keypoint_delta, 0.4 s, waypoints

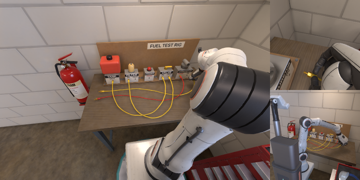R 464 489 559, -18 90 40, 98 22 -4, 0, tips 24 52 155, 27 78 157, 9 62 94, -14 60 84, -31 58 76. Base. Camera 1408, 0 73 68, 100 0 0

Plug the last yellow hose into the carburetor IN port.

R501518526479499484488501493t505521488i503480487m500501499r500500499l501500500 B500499500
